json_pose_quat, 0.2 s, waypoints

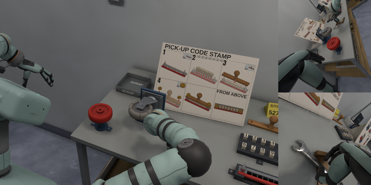R 575 -354 863, 0 0 -100, 59 -80 0, 8, tips 15 24 90, 15 54 91, 5 36 62. L 480 200 1056, -1 0 -100, -64 76 0, 81, tips 13 10 103, 18 -89 104, 3 -90 105. Base. Camera -156 -493 1682, 74 31 -60, 41 -91 3
{"right": {"position": [0.575, -0.354, 0.863], "rotation": [0.001, -0.950, -0.313, -0.002], "gripper": 0.008, "thumb": [0.015, 0.024, 0.090], "index": [0.015, 0.054, 0.091], "middle": [0.005, 0.036, 0.062]}, "left": {"position": [0.480, 0.200, 1.056], "rotation": [0.003, 0.343, -0.939, -0.001], "gripper": 0.081, "thumb": [0.013, 0.010, 0.103], "index": [0.018, -0.089, 0.104], "middle": [0.003, -0.090, 0.105]}, "base": [0.000, 0.000, 0.000]}

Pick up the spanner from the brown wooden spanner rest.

{"right": {"position": [0.575, -0.353, 0.856], "rotation": [0.000, -0.949, -0.314, -0.001], "gripper": 0.009, "index": [0.015, 0.055, 0.091], "middle": [0.005, 0.036, 0.063]}}
